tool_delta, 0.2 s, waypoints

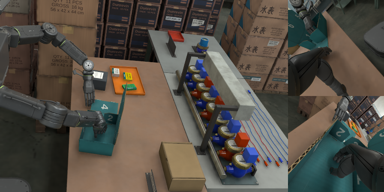R -43 1199 1366, 0 100 0, 15 0 99, 22, tips 12 22 103, 17 56 104, 4 57 104, -10 61 103, -23 63 92. L -147 1194 1671, -3 99 12, -28 -13 95, 81, tips 12 31 89, 18 -110 90, 3 -111 91, -9 -111 88, -26 -106 69. Base. Camera 2053, 10 55 83, 98 -18 0

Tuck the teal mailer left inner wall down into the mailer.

R501500511500501500490t501504499i500500500m500501500l500501500 L499488466508501500500t500500500i500500500m500500500r496497498l500500500 B500500500
